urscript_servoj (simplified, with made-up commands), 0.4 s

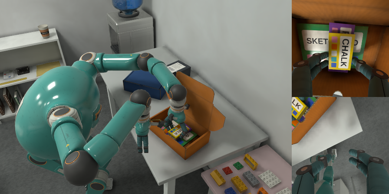R joints 130 94 -75 128 -67 94 -27, 403 -252 121, 0 0 -100, 1 -100 0, 42, tips 0 -30 146, 12 29 147, -12 29 146. L joints 132 20 -82 60 -80 89 19, 550 -111 41, 0 0 -100, 66 -75 0, 56, tips 0 37 145, 12 -36 146, -12 -36 146. Torso joints 303. Base. Camera 456 -877 855, -4 79 -62, 100 2 -4
right: servoj([2.2726, 1.6425, -1.3117, 2.2278, -1.1671, 1.6423, -0.4628])
right: rq_move(170)
right: set_thumb([0.000, -0.030, 0.146])
right: set_index([0.012, 0.029, 0.147])
right: set_middle([-0.012, 0.029, 0.146])
left: servoj([2.3053, 0.3458, -1.4299, 1.0465, -1.3879, 1.5571, 0.3390])
left: rq_move(142)
left: set_thumb([0.000, 0.037, 0.145])
left: set_index([0.012, -0.036, 0.146])
left: set_middle([-0.012, -0.036, 0.146])
set_torso([0.303])
set_base([0.000, 0.000, 0.0000])

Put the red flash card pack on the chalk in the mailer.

right: rq_move(171)
right: set_thumb([0.000, -0.030, 0.145])
right: set_index([0.012, 0.029, 0.146])
left: rq_move(117)
left: set_thumb([0.000, 0.043, 0.145])
left: set_index([0.012, -0.042, 0.146])
left: set_middle([-0.012, -0.042, 0.146])
